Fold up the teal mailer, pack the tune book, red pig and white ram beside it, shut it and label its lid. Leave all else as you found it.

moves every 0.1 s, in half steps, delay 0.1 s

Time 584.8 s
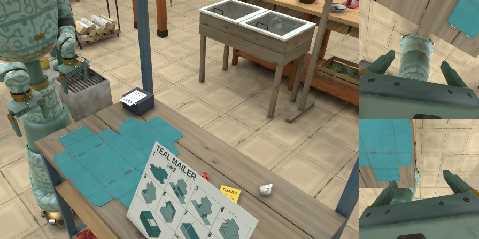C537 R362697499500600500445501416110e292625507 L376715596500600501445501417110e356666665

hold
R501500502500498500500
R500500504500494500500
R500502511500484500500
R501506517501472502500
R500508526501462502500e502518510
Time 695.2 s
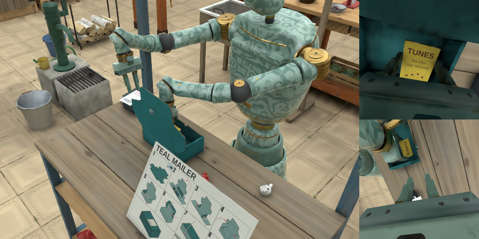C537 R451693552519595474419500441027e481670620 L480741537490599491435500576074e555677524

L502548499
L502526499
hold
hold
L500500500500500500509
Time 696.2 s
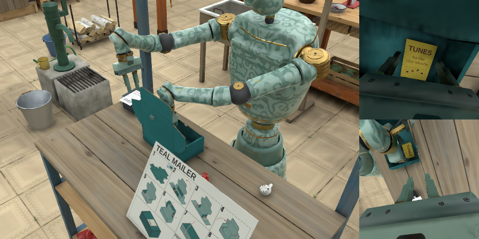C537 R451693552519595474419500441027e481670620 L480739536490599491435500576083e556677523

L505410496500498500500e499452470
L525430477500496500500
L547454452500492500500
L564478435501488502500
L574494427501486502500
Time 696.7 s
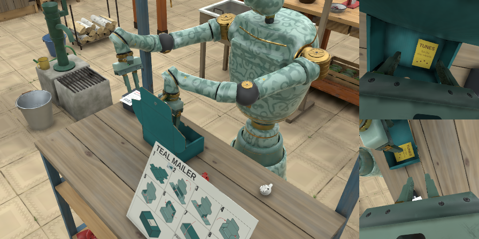C537 R451693552519595474419500441027e481670620 L489722527488599490431499572083e562670504

L575502424500486500500
L575504424502488499500
L577504425503488501500
L577504423501486502500
L577504423500486500500
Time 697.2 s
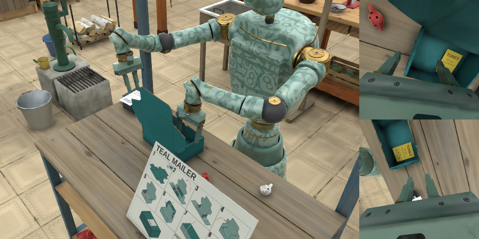C537 R451693552519595474419500441027e481670620 L507722508487599490423497564083e577671485

L575504424502486499500
L572504423502484499500
L564504420500478500500
L538504419499468498500
L510508425498458494500
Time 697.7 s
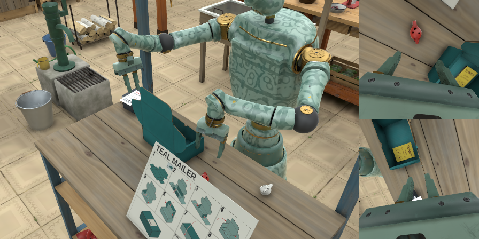C537 R451693552519595474419500441027e481670620 L526723487488599488413496549083e599670471

L482524440495458493500
L468536459496462495500
L479528481497476497500
hold
L500500500
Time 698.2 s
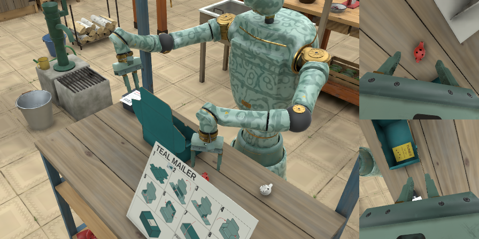C537 R451693552519595474419500441027e481670620 L522730475497599483402501520083e595671473

hold
L498504501500500500497
L497528497500498500500
L495552493500496500497
L496558495500496500500
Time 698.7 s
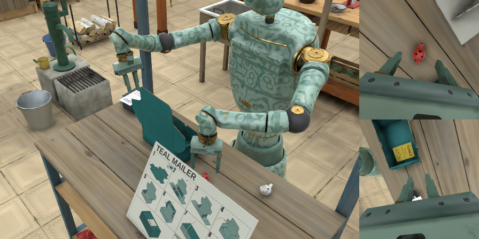C537 R451693552519595474419500441027e481670620 L521736474498599483402501519077e594674474

L499552498499498503497
L501550502
L501546502500500500497
L501528502
L503508501500500500497
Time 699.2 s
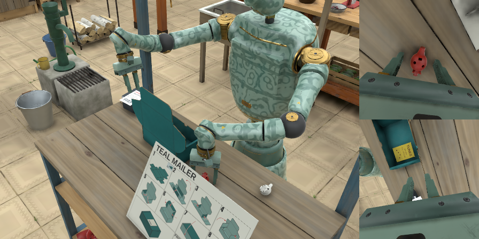C537 R451693552519595474419500441027e481670620 L521748473497599483402501518071e593681477

L503500501
L502498499500500500497
L500498500
L500498500500500500496
hold
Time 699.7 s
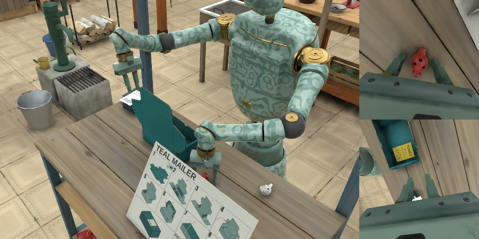C537 R451693552519595474419500441027e481670620 L521748473498599483402501518061e593681477

L501498502500500500496
hold
L500500500500500500496
hold
L503498501498500501496
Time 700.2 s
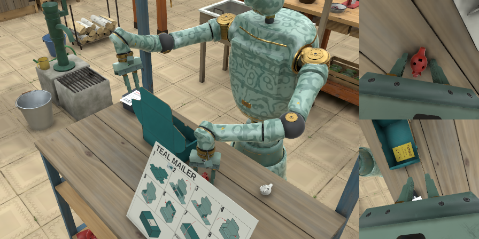C537 R451693552519595474419500441027e481670620 L521749473498599483402501518053e593681477

L503498501
L500498500500500500496
L500500500
L501500502500500500496
hold
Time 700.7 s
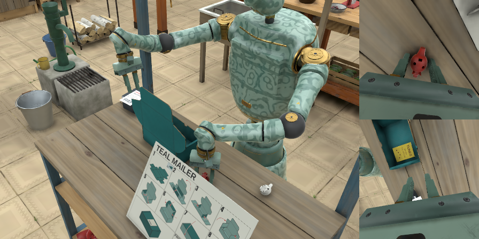C537 R451693552519595474419500441027e481670620 L521749474497598483402501518041e593681477

L502498499500500500496
hold
L500498500501500502496
hold
L501498502500500500496
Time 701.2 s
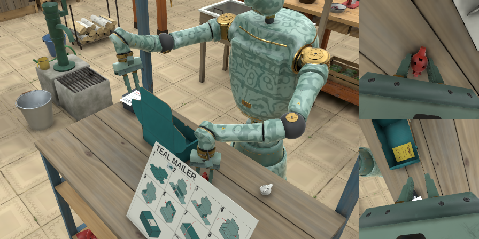C537 R451693552519595474419500441027e481670620 L521748473497598483402500518037e593681477

hold
hold
hold
L500462500
L500426500
L503412501
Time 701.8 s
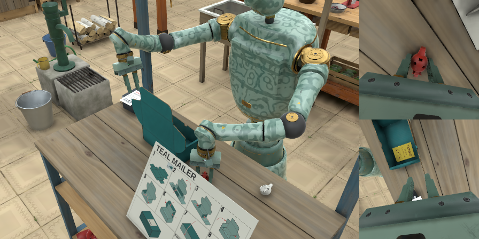C537 R451693552519595474419500441027e481670620 L521743473497598483402500518037e594677475

L503416503500502500500
L513420510502510499500
L524430521503520501500
L535458538503534503500
L536486557504544505500
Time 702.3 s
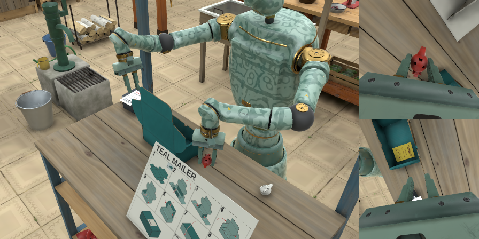C537 R451693552519595474419500441027e481670620 L523723476494599484403499526037e597668472

L511498575502544504500
L481502590500540500500
L457502595499532498500
L447498593499526498500e427508539
L445498587497524499500e426508546
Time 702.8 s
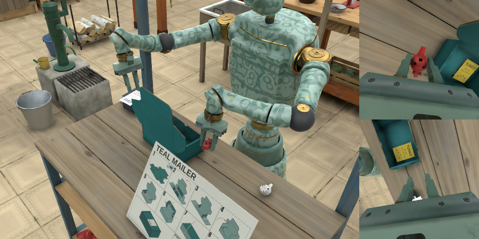C537 R451693553519595474419500441027e481670620 L522722497488599488420497559037e595669473

L444500586497522499500e425504550
L447506582497520499500e431508554
L452520574497518499500
L471546544498510501500
L492572516501504502500
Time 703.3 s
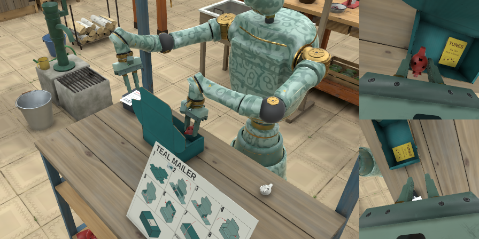C537 R451693553519595474419500441027e481670620 L507725521488599488434501575037e574674489

L501582502
L502580499
L502566499
L502548499
L502524499
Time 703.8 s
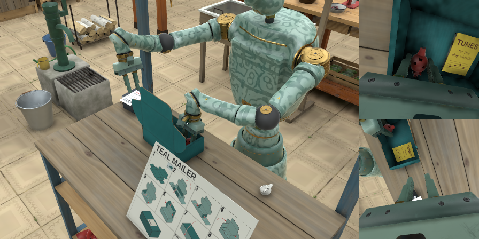C537 R451693552519595474419500441027e481670620 L506744522487599489435500576037e576684492

L503506501
hold
hold
hold
Le505522507
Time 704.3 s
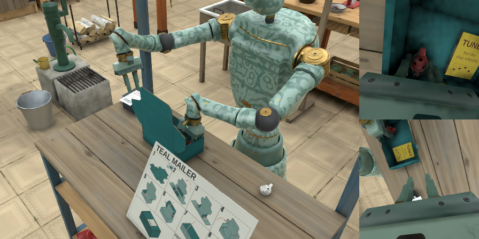C537 R451693552519595474419500441027e481670620 L506748522487598489435500576037e576686492

Le510540513
Le509546518
Le508542520
L500500500
hold
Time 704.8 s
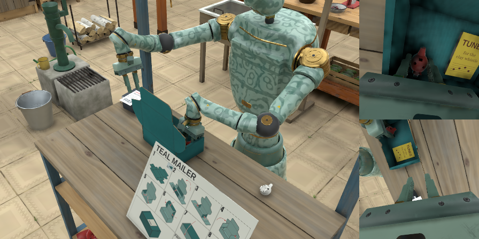C537 R451693552519595474419500441027e481670620 L506747522487599489435500576037e578695496

hold
L500498500500500500511
hold
hold
hold
L503496501
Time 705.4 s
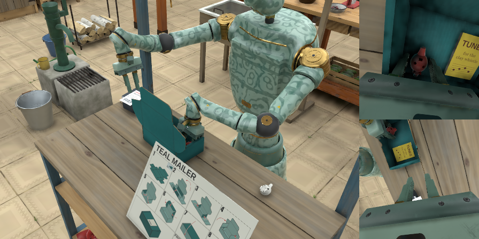C537 R451693552519595474419500441027e481670620 L506747521487599489435500576048e578696496

L503468501e498492496
L500432500
L500412500
L504410498
L520424485500498500500
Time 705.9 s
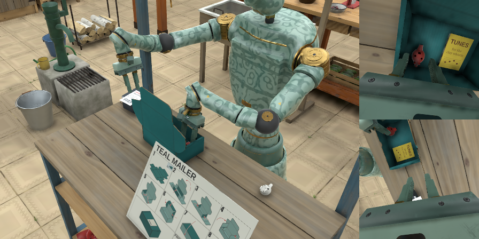C537 R451693552519595474419500441027e481670620 L506732522487598489435500576048e577690494

L541444468501496497500
L562470451501494497500
L574492439501492497500
L579502435503490497500e578504447
L580504437503490497500e584506452
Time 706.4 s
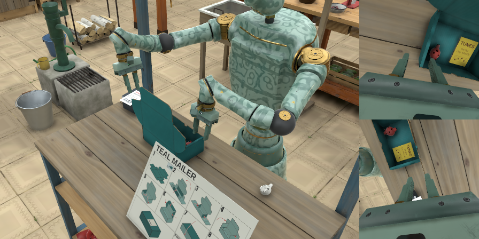C537 R451693552519595474419500441027e481670620 L523722508488599489430500571048e591682479

L582504436501490497500e587500458
L581502434501490497500e591496463
L582504436503492497500e591496469
L579504435503492497500e593494475
L579504435501490497500e594492481
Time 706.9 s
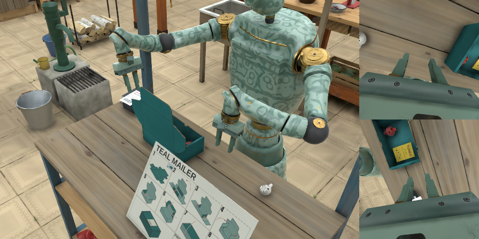C537 R451693552519595474419500441027e481670620 L542723492490599490425499566048e611681470

L580502437501490497500e594488487
L580502437501492497500e592486493
L580502437501492497500
L580502437501490497500
L577502436501490497500
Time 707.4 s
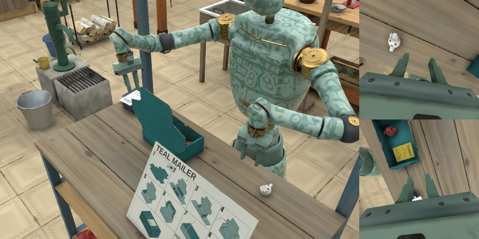C537 R451693552519595474419500441027e481670620 L567724472493599491419500558048e642676467

L570518443501492497500
L560538452501494497500
L537532470499496498500
L513512490
hold
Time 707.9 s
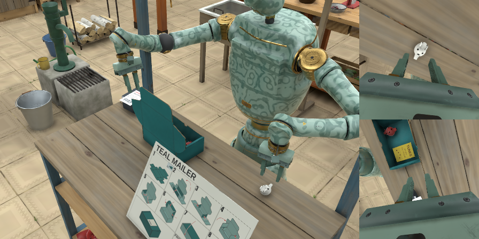C537 R451693552519595474419500441027e481670620 L579730462495599491416500554048e655673470

hold
L492520497500520500516
L486542493500536500500
L490554496500526500500
L497558499501510502500
